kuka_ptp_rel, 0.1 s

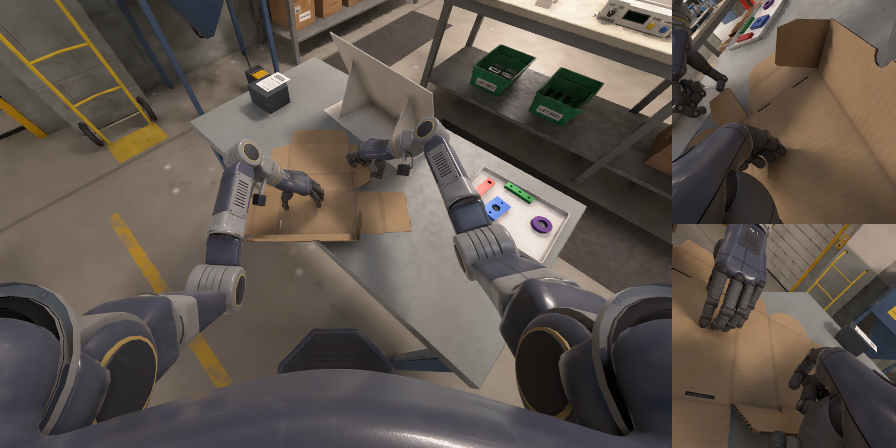R joints 16 49 -33 46 69 -67 -70, 624 -85 856, 9 18 -98, 37 91 20, 29, tips 16 17 107, 16 78 107, 6 44 74, -10 40 66, -21 39 60. L joints 7 33 -10 63 42 -88 -78, 527 101 816, 2 -1 -100, -15 99 -1, 84, tips 15 3 124, 21 -96 126, 4 -97 125, -12 -96 122, -28 -97 106. Torso joints 609. Base. Head 0 60. Camera 94 -3 1453, 50 0 -87, 0 -100 0

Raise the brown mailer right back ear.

R: PTP_REL {A1 -1.18, A2 0.51, A3 -0.33, A4 0.46, A5 -0.84, A6 0.21, A7 2.10}
R: GRIP(27.9)
L: PTP_REL {A1 -0.01, A2 -0.01, A3 -0.01, A4 0.05, A5 -0.01, A6 -0.01, A7 0.04}
L: GRIP(84.7)
SET_base({forward 0.1, left 0.1, turn_left 0.05})
